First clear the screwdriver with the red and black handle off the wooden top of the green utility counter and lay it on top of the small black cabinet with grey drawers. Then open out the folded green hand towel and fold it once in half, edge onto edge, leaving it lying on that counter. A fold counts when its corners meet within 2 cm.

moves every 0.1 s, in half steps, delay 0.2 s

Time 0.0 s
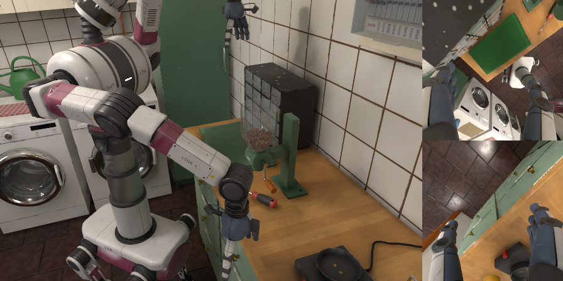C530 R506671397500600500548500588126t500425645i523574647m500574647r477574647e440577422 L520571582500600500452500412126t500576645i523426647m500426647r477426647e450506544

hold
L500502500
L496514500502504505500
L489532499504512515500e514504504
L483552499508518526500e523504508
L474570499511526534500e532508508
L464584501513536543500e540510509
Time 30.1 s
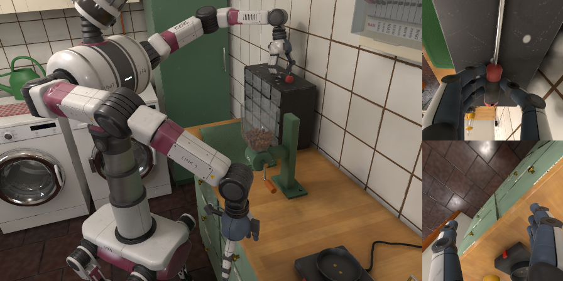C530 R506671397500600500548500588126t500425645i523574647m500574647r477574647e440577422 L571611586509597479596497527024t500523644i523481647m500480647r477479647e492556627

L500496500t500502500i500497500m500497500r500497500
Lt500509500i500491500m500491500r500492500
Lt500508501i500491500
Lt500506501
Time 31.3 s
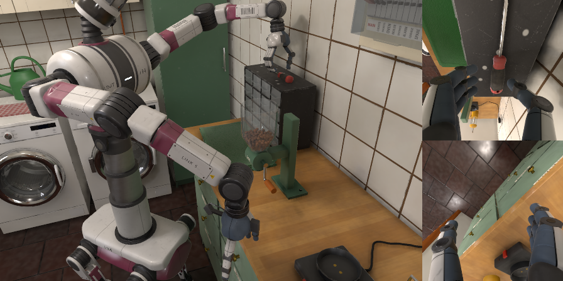C530 R506671397500600500548500588126t500425645i523574647m500574647r477574647e440577422 L565600582508598481598496520054t500537645i523464647m500464647r477464647e490552628

L438510448513536501500
L436512447512536503500
L436512447510538502500e502496495
L438516448510538502500e505498494
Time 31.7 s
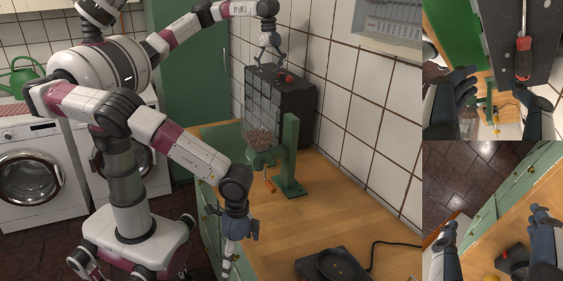C530 R506671397500600500548500588126t500425645i523574647m500574647r477574647e440577422 L552600572504599488600496494055t500537645i523464647m500464647r477464647e488550628

L440524448510538502500
L443528447508536502500
L445536448508536502500
L447544447508538502500
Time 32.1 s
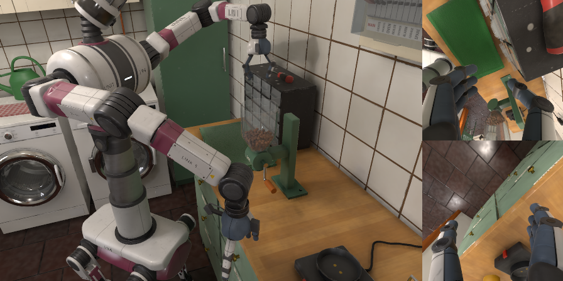C530 R506671397500600500548500588126t500425645i523574647m500574647r477574647e440577423 L539605561501600495594498466055t500537645i523464647m500464647r477464647e490549626

L451552449505538502500
L453560448504538502500
L455566449504538502500
L457572450504538502500e529510456
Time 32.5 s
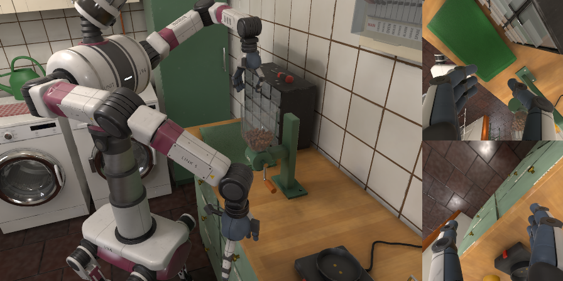C530 R506671397500600500548500588126t500425645i523574647m500574647r477574647e440577422 L528616550500600501581501442055t500537645i523464647m500464647r477464647e493547620

L460580449503538503500e532518455
L462584449501538503500
L463586450501538503500
L462586449501538503500
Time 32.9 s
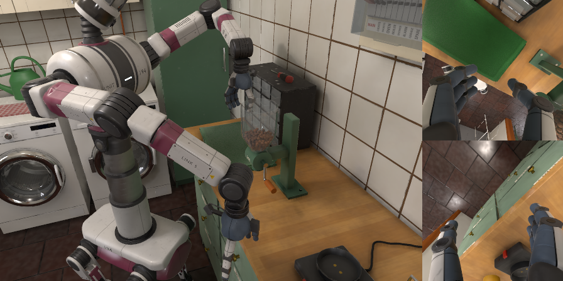C530 R506671397500600500548500588126t500425645i523574647m500574647r477574647e440577422 L521630540499600504564504424055t500537645i523464647m500464647r477464647e498549612

L462586448501538503500
L466588449499536502500e532534431
L468592455500532500500e529544432
L473596459500528500500e525550430
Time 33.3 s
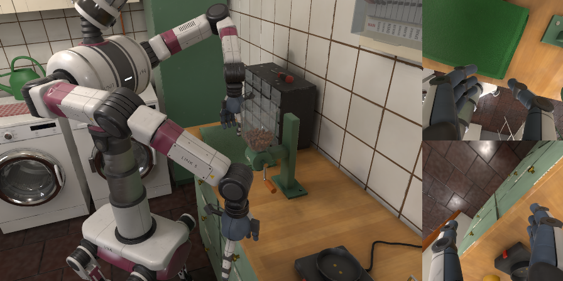C530 R506671397500600500548500588126t500425645i523574647m500574647r477574647e440577422 L512651528498600506538506408055t500537645i523464647m500464647r477464647e507554594

L482598468500520500500e520552437
L489592475499512502500e515550448
L494574484e510544463
L498550490e506534477
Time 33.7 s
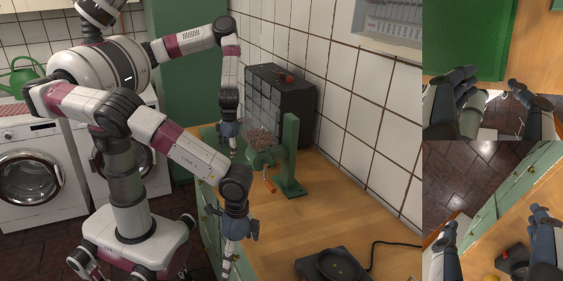C530 R506671397500600500548500588126t500425645i523574647m500574647r477574647e440577422 L507671521498600507523507403055t500537645i523464647m500464647r477464647e511565580

L500526496
hold
hold
hold
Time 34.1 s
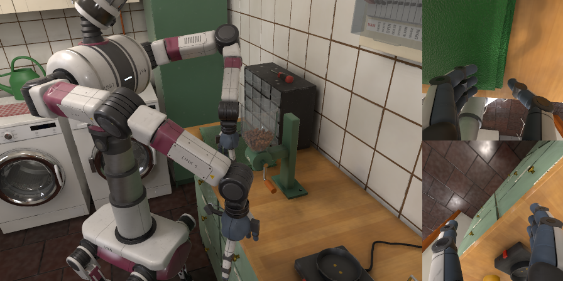C530 R506671397500600500548500588126t500425645i523574647m500574647r477574647e440577422 L507678519498600507522507403055t500537645i523464647m500464647r477464647e512570577

hold
L500514500501502498500
L500528500
L500534500
L500528500
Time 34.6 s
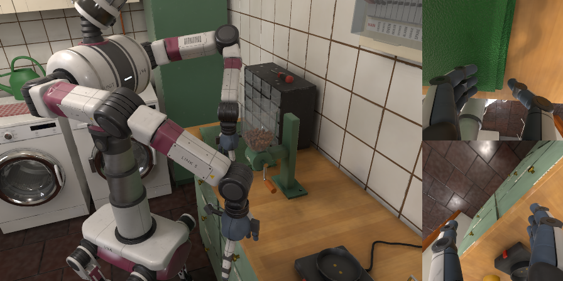C530 R506671397500600500548500588126t500425645i523574647m500574647r477574647e440577422 L507681520499600507522507403055t500537645i523464647m500464647r477464647e512571576

L498518499
hold
L498502504t500496500i500502500m500502500r500502500
L499502506t500497500i500503500m500503500r500503500
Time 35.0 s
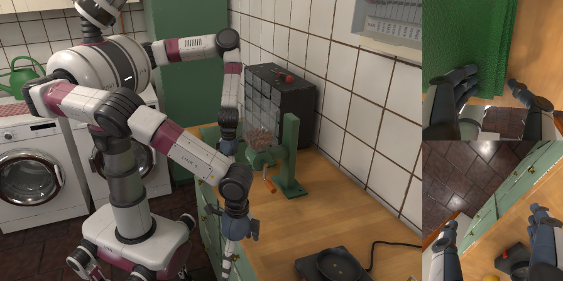C530 R506671397500600500548500588126t500425645i523574647m500574647r477574647e440577422 L507685519499600507522507403055t500537645i523464647m500464647r477464646e512573574

L498502508t500495500i500505500m500505500r500505500
L498502508t500499500i500501500m500501500r500501500
L498502508t500493499i500503500m500503500r500503500
L497502507t500488497i500506499m500506499r500506499
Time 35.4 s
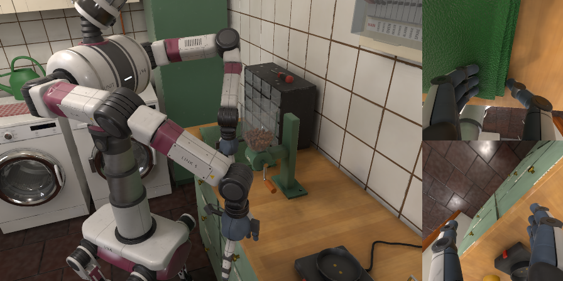C530 R506671397500600500548500588126t500425645i523574647m500574647r477574647e440577422 L507685521499600507522507403049t500534645i523467647m500467646r477468646e512573575

L497502507t500485497i500507499m500507499r500507499
L498502508t500487497i500507499m500507499r500507499
L498502508t500490498i500507499m500507499r500507499
L499502506t500492498i500507499m500507499r500507499
